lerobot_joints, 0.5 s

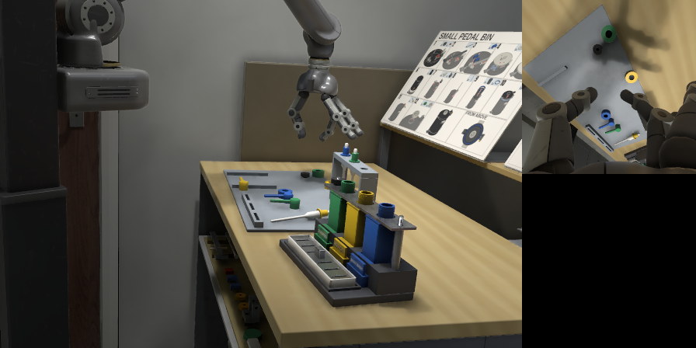R joints 9 47 4 84 -20 57 46, 686 -68 979, 0 0 -100, 42 -91 0, 40, tips 0 -33 176, 30 125 156, 0 31 178, -30 123 159. Torso joints 866. Base. Camera -450 -1146 1234, 64 73 -24, 76 -65 6
{"j1.pos": 9.3, "j2.pos": 47.2, "j3.pos": 4.5, "j4.pos": 84.3, "j5.pos": -19.6, "j6.pos": 57.1, "j7.pos": 46.4, "grip.pos": 26, "thumb_x.pos": 0.0, "thumb_y.pos": -32.5, "thumb_z.pos": 175.9, "index_x.pos": 30.3, "index_y.pos": 125.1, "index_z.pos": 156.4, "middle_x.pos": 0.0, "middle_y.pos": 30.5, "middle_z.pos": 177.9, "ring_x.pos": -30.3, "ring_y.pos": 122.6, "ring_z.pos": 158.9, "t1.pos": 865.9, "forward.pos": 0.0, "left.pos": 0.0, "turn_left.pos": 0.0}

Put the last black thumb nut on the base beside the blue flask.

{"j1.pos": 3.6, "j2.pos": 59.3, "j3.pos": 4.4, "j4.pos": 72.6, "j5.pos": -20.4, "j6.pos": 56.6, "j7.pos": 54.7, "grip.pos": 26, "thumb_x.pos": 0.0, "thumb_y.pos": -32.0, "thumb_z.pos": 175.8, "index_x.pos": 30.3, "index_y.pos": 125.3, "index_z.pos": 156.1, "middle_x.pos": 0.0, "middle_y.pos": 30.1, "middle_z.pos": 177.9, "ring_x.pos": -30.3, "ring_y.pos": 125.9, "ring_z.pos": 155.6, "t1.pos": 866.5, "forward.pos": 0.0, "left.pos": 0.0, "turn_left.pos": 0.0}
